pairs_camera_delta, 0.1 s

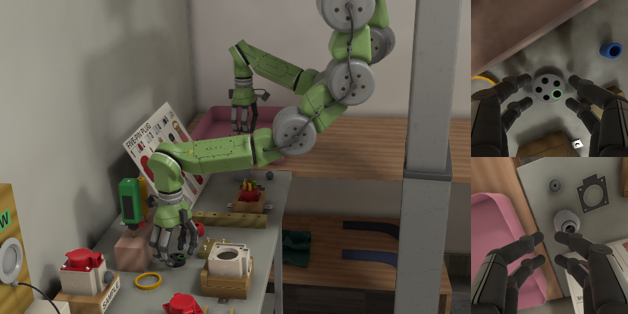R 33 -90 1949, 4 93 37, -45 35 -82, 13, tips 19 -15 147, 18 15 146, -18 15 146, -18 -14 147. L -151 244 1491, 4 93 37, 66 -30 69, 49, tips 18 33 147, 18 -32 147, -18 -32 147, -18 32 147. Base. Camera 1582, -4 -93 -37

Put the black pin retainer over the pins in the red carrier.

R: position x=+0 y=+0 z=+0 grip=+1 thumb thumb_x=+0 thumb_y=+0 thumb_z=+0 index index_x=+0 index_y=+1 index_z=+0 middle middle_x=+0 middle_y=+0 middle_z=+0 ring ring_x=+0 ring_y=+0 ring_z=+0 | L: position x=+0 y=+10 z=+4 rotation rx=-0.1 ry=+0.0 rz=+0.1 grip=+1 thumb thumb_x=+0 thumb_y=+0 thumb_z=+0 index index_x=+0 index_y=+0 index_z=+0 middle middle_x=+0 middle_y=+0 middle_z=+0 ring ring_x=+0 ring_y=+0 ring_z=+0 | base forward=+0 left=+0 turn_left=+0.0
